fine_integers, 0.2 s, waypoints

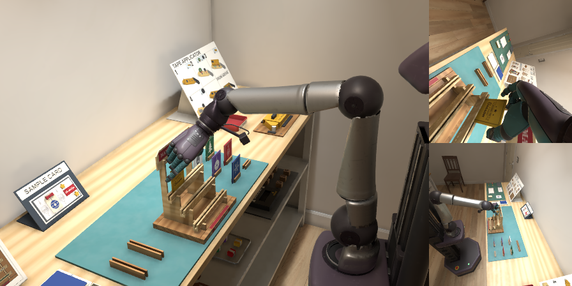R 542 -10 187, 53 -11 -84, 20 98 0, 52, tips 15 1 125, 15 93 125, 6 43 74, -10 41 66, -22 40 59. Base. Camera 160 902 796, 25 -84 -47, -96 -27 -2
54199,-974,18692,2549,25556,-816,5227,1530,92,12459,1460,9289,12547,610,4348,7381,-966,4068,6569,-2183,3984,5885,0,0,0

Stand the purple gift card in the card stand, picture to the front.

54187,-977,18702,2549,25555,-816,5211,1536,72,12455,1465,9310,12545,612,4357,7359,-966,4071,6586,-2098,3902,5955,2,0,0
